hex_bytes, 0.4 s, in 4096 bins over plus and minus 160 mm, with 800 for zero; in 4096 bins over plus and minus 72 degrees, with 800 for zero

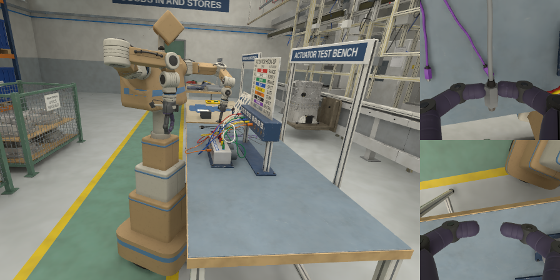R -168 309 997, -1 100 0, 10 0 99, 22, tips 0 -20 130, 0 19 131. L 95 422 1686, -14 99 3, -12 1 -99, 9, tips 0 15 130, 0 -11 128. Base. Camera 550, 2 32 95, 100 -5 0

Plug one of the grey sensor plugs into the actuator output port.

8007FB802800800800D2D8008008008008008004ABABA5E08417BB457FFF800800800800800800800800800
